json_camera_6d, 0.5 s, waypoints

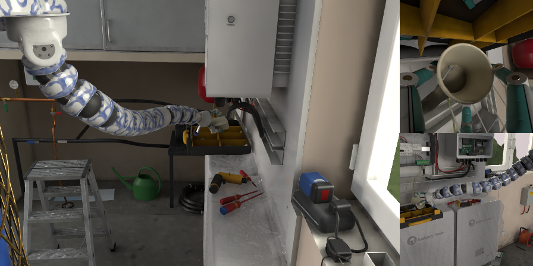R 93 -63 2019, 66 11 74, -35 -83 43, 79, tips 0 -60 146, 41 21 147, -31 19 146. Camera 800, 2 -93 -36
{"arm": {"position": [0.093, -0.063, 2.019], "rotation": [-0.665, 0.544, 0.511, -0.350, -0.832, 0.430], "gripper": 0.079, "thumb": [0.000, -0.060, 0.146], "index": [0.041, 0.021, 0.147], "middle": [-0.031, 0.019, 0.146]}}

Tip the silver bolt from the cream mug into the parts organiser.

{"arm": {"position": [0.094, -0.061, 2.023], "rotation": [-0.587, 0.683, 0.434, -0.492, -0.727, 0.479], "gripper": 0.064, "thumb": [-0.001, -0.042, 0.146], "index": [0.036, 0.015, 0.146], "middle": [-0.022, 0.006, 0.142]}}
